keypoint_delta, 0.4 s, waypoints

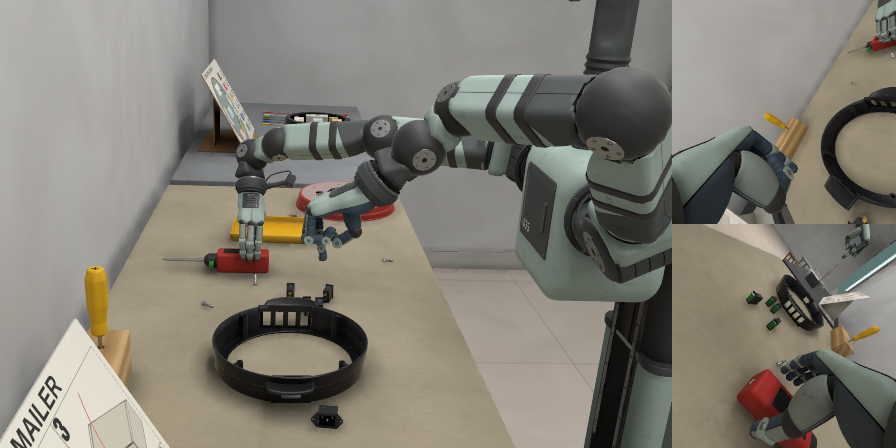R -141 564 1433, 0 100 0, 6 0 -100, 66, tips 13 0 104, 17 79 106, 4 78 105, -10 80 102. L 1 375 944, -12 99 1, 98 12 -15, 0, tips 18 -38 67, 14 -40 105, 5 -37 62, -9 -34 56. Base. Camera 611, 2 33 94, 100 -5 0

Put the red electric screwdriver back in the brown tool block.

R501518499499500496498501505t500500500i500499499m500500500r500500500 L531463476528499497528504499t500499500i500500500m500500500r500500500 B500500500
